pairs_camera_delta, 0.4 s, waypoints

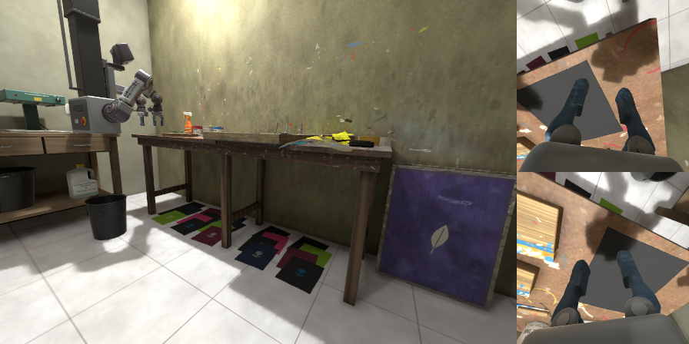R -760 -365 1506, -3 98 19, -99 -1 -12, 36. L -946 -393 1617, -3 98 19, -35 -19 92, 36. Base. Camera 770, 3 -98 -20

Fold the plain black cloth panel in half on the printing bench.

R: position x=+9 y=-15 z=+61 rotation rx=+1.5 ry=-30.6 rz=-6.1 | L: position x=+54 y=-8 z=+35 rotation rx=-0.8 ry=+30.7 rz=+5.8 | base forward=+0 left=+0 turn_left=+0.0
